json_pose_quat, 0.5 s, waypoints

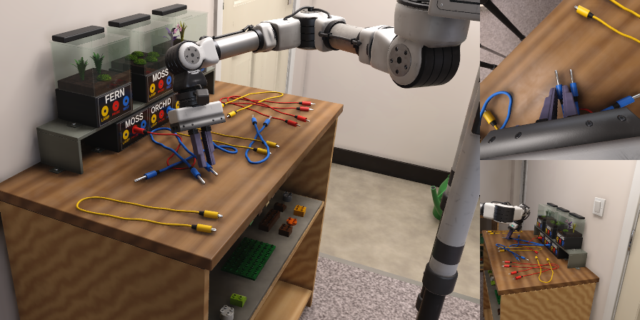R 626 145 31, -37 22 -90, 52 85 -1, 11. Camera 166 1032 525, 35 -83 -44, -91 -42 5
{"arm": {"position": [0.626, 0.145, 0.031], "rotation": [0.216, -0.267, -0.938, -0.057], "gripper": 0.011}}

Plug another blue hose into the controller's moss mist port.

{"arm": {"position": [0.648, 0.132, 0.134], "rotation": [0.200, -0.515, -0.826, -0.118], "gripper": 0.000}}
